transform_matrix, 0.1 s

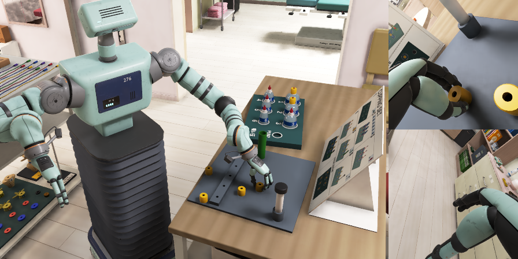R 428 -366 231, 0 0 -100, 100 0 0, 81, tips 13 -10 103, 18 89 104, 3 90 105. L 594 268 28, 0 0 -100, -93 -37 0, 21, tips 13 -23 104, 20 -57 105, 5 -56 105. Base. Camera 1306 -507 925, -69 48 -53, 59 81 -3
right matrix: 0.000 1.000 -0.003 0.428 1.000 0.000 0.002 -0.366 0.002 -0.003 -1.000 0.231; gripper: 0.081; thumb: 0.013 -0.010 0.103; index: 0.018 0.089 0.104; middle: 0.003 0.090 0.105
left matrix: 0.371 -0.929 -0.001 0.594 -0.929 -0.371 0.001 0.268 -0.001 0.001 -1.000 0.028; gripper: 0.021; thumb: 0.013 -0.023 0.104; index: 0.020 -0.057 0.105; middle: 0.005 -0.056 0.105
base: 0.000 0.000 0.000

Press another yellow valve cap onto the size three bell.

right matrix: 0.000 1.000 -0.003 0.428 1.000 0.000 0.001 -0.366 0.001 -0.003 -1.000 0.231
left matrix: 0.373 -0.928 0.001 0.594 -0.928 -0.373 0.000 0.268 0.000 -0.001 -1.000 0.029; gripper: 0.006; thumb: 0.014 -0.037 0.101; index: 0.019 -0.049 0.103; middle: 0.005 -0.049 0.103
